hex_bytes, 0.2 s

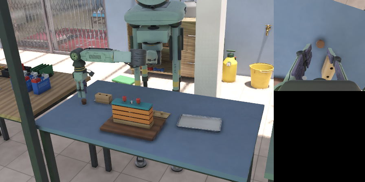R -371 747 1652, 1 100 0, 23 0 97, 46. Base. Camera 826, -2 42 91, 100 6 0

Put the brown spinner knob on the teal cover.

83F83581A8008008009D0800800800
